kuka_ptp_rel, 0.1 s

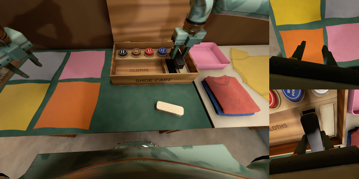R joints 124 43 -108 94 -109 102 -163, 567 -237 891, -2 0 -100, 1 -100 0, 41. L joints 148 70 -121 120 -125 119 -104, 460 377 941, 7 21 -98, 94 -35 -1, 50. Torso joints 182. Base. Head -3 60. Camera 207 -3 1196, 50 -2 -87, -5 -100 0

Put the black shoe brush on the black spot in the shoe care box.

R: PTP_REL {A1 -0.11, A2 -0.16, A3 0.01, A4 -0.21, A5 0.00, A6 -0.06, A7 -0.02}
R: GRIP(31.5)
